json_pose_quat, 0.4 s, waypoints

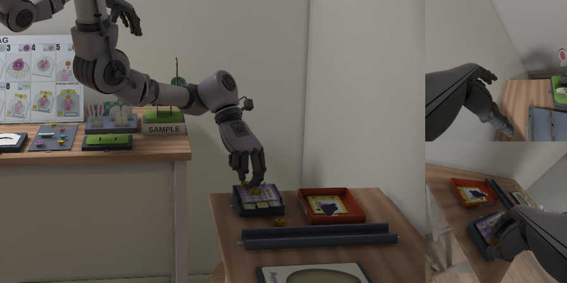R 390 -332 53, 1 0 -100, -19 -98 0, 31, tips 15 24 124, 23 70 126, 5 70 125, -11 40 66, -27 38 60. L 593 424 282, 0 0 -100, -100 0 0, 96, tips 15 12 123, 26 -105 124, 5 -106 125, -16 -106 122, -40 -102 103. Base. Camera -656 -1325 609, 65 69 -31, 73 -68 0
{"right": {"position": [0.390, -0.332, 0.053], "rotation": [0.001, 0.995, -0.096, 0.003], "gripper": 0.031, "thumb": [0.015, 0.024, 0.124], "index": [0.023, 0.070, 0.126], "middle": [0.005, 0.070, 0.125], "ring": [-0.011, 0.040, 0.066], "little": [-0.027, 0.038, 0.060]}, "left": {"position": [0.593, 0.424, 0.282], "rotation": [0.000, -0.707, 0.707, 0.000], "gripper": 0.096, "thumb": [0.015, 0.012, 0.123], "index": [0.026, -0.105, 0.124], "middle": [0.005, -0.106, 0.125], "ring": [-0.016, -0.106, 0.122], "little": [-0.040, -0.102, 0.103]}, "base": [0.000, 0.000, 0.000]}

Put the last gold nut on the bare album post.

{"right": {"position": [0.388, -0.333, 0.067], "rotation": [0.001, 0.996, -0.089, 0.003], "gripper": 0.032, "index": [0.022, 0.070, 0.125], "little": [-0.027, 0.037, 0.059]}}
